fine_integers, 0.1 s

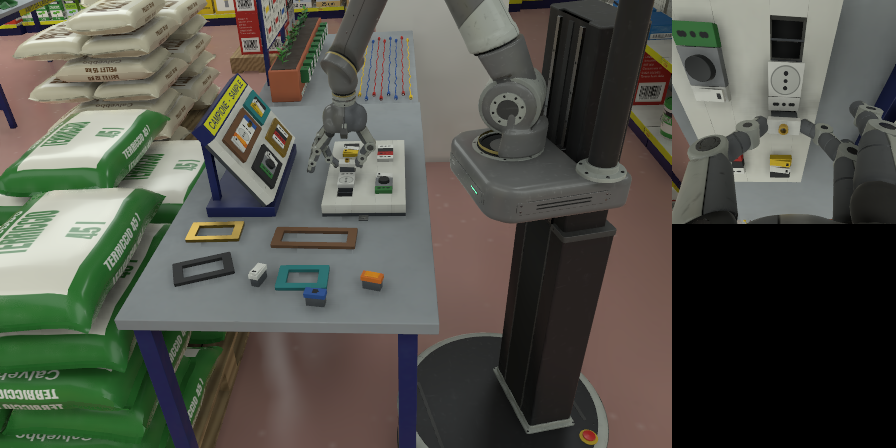R 360 -319 76, 0 -12 -99, 97 -25 3, 39, tips 0 -33 175, 30 94 176, 0 29 177, -30 95 176. Base. Camera 567 1040 773, -10 -83 -55, -98 16 -7
36004,-31890,7556,24135,18622,-1153,3868,0,-3251,17513,3034,9444,17645,0,2947,17739,-3034,9477,17628,0,0,0

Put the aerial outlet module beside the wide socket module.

35934,-31385,7174,24112,18580,-1006,2425,0,-1812,17108,3034,9433,17653,0,713,16980,-3034,9519,17631,-3,-1,-2
